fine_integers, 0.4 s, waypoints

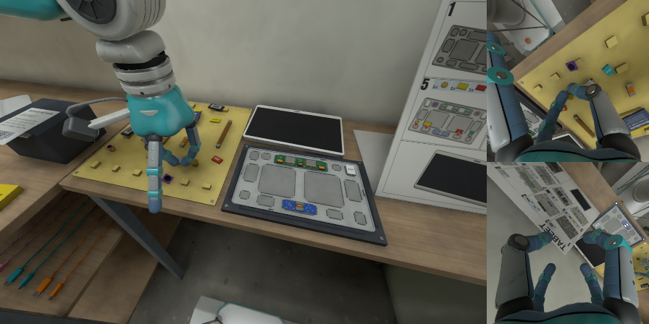R 441 -181 382, 10 -26 -96, 1 97 -26, 60, tips 0 -37 123, 36 0 123, 0 36 123, -36 0 123. L 346 174 37, 0 -1 -100, -18 98 -1, 3, tips 0 8 123, 96 0 108, 0 -8 123, -94 0 110. Base. Head 13 46. Camera 156 18 258, 68 16 -72, 22 -97 0
44142,-18149,38172,16,30123,-3936,5985,0,-3681,12301,3645,0,12272,0,3644,12272,-3645,0,12273,34569,17429,3670,-2891,31262,-233,290,0,832,12333,9649,0,10820,0,-798,12312,-9434,0,11025,0,0,0,2268,7973

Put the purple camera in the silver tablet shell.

44067,-18151,38217,16,30114,-3940,5970,0,-3635,12257,3678,0,12278,0,3678,12278,-3677,0,12278,34299,18598,2670,-2872,31285,-216,289,0,826,12334,9713,0,10848,0,-805,12319,-9679,0,10783,10,3,-7,2239,7953
